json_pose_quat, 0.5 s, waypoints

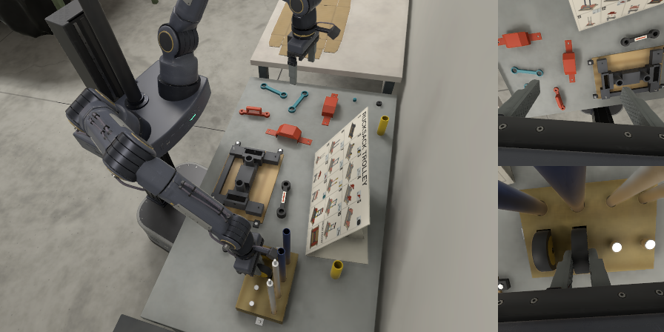R 647 -258 83, 20 5 -98, 26 -97 0, 20. L 517 257 402, 0 0 -100, 0 -100 0, 110. Base. Camera 905 -532 1095, -39 46 -80, 84 54 -10
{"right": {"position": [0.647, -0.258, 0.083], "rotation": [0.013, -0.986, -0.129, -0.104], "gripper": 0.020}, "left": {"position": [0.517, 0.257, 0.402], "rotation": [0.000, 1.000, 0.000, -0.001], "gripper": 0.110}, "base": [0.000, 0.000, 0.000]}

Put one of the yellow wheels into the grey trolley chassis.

{"right": {"position": [0.595, -0.227, 0.144], "gripper": 0.000}, "left": {"position": [0.516, 0.257, 0.402]}}
